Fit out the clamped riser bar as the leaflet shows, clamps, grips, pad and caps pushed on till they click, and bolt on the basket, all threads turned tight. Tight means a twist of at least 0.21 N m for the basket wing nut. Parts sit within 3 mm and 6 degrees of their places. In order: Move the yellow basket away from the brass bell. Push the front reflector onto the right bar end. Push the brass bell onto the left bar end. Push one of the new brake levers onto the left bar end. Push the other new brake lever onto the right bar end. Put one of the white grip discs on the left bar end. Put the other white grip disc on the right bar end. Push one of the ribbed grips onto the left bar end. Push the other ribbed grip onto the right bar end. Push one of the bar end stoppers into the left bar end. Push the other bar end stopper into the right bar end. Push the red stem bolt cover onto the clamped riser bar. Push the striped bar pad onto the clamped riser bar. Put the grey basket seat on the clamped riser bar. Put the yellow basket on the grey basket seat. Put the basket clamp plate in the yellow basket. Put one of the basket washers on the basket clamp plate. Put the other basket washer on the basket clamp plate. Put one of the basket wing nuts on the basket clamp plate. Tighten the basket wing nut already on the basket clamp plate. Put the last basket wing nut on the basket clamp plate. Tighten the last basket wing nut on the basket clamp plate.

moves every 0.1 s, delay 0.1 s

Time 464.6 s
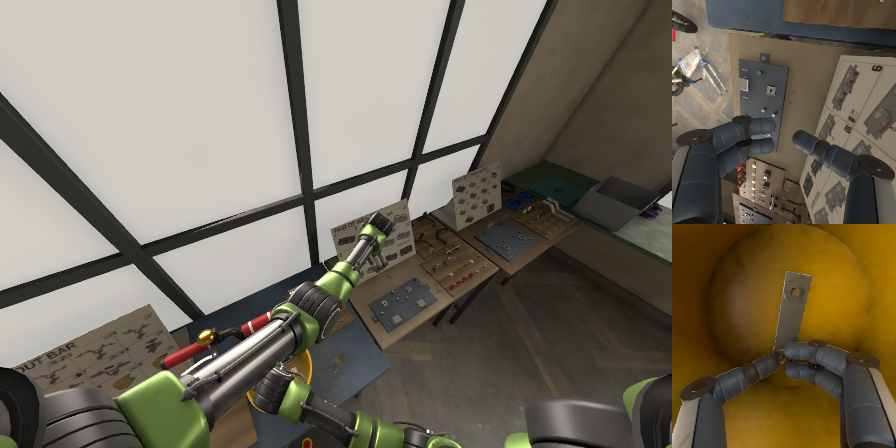C544 R452716291499600500571500429004t500487630i512509630m488508631e544660247 L539684382522595479448529580016t500517630i512484631m488484631e488621307

hold
Rt500504498i500498499m500498499
Rt500500499i500502500m500502499
Rt500497500i500506500m500506500
Rt500496500i500507500m500507500
R500500499t500496500m500506500
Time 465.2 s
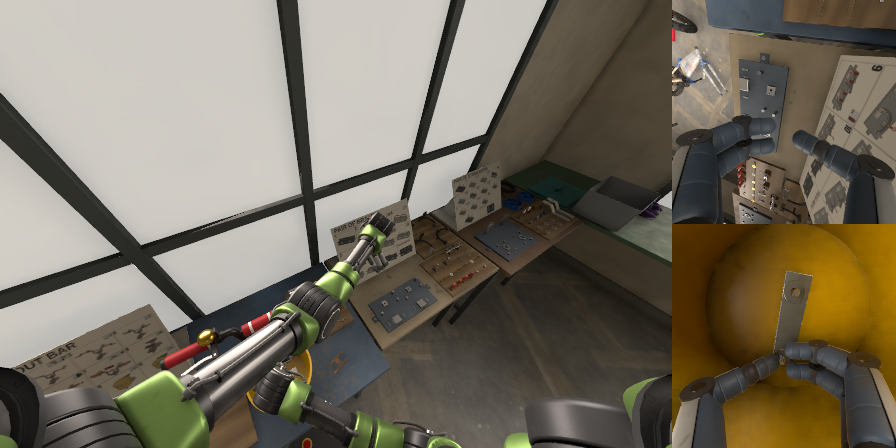C544 R452716291499600500571500429007t500487629i512511630m488510630e544660246 L539684382522595479448529580016t500517630i512484631m488484631e488621307

hold
hold
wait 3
Lt500503502i500498502m500498502
Lt500515511i500486511m500486511
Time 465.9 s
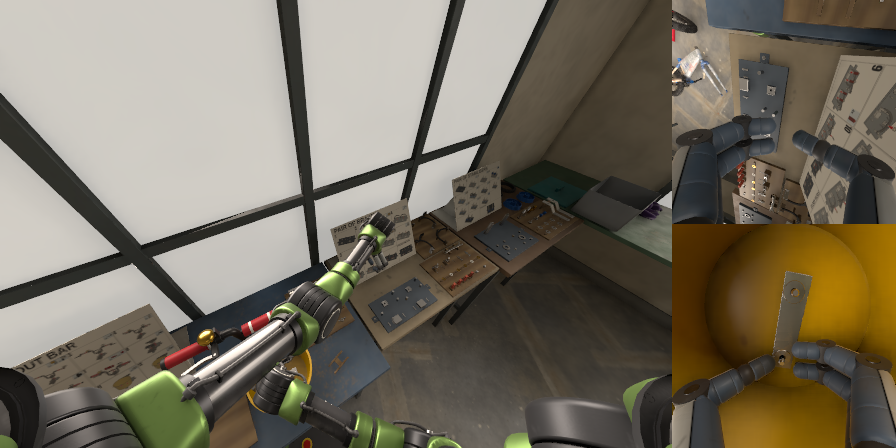C544 R452716291499600500571500429016t500483629i512516631m488516630e545660246 L539684382522595479448529580016t500517630i512484631m488484631e488621307

Lt500536518i500465518m500464518
Lt500549514i500452514m500452514
Lt500542505i500457505m500457505
hold
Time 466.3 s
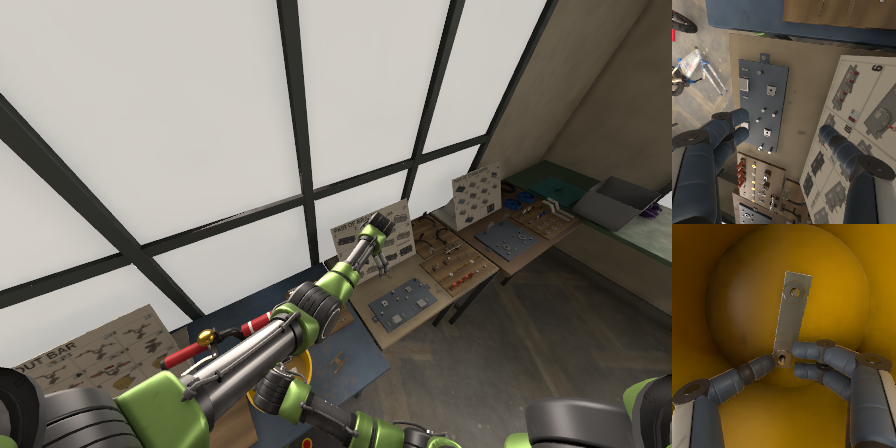C544 R452716291499600500571500429016t500483629i512516631m488516630e544660246 L539684382522595479448529580096t500558648i512445649m488445649e488621307

Lt500511498i500488498m500488498
Li500495499
hold
R500491499 Lt500491500i500508500m500508500
R500475499 Lt500488500i500512500m500512500
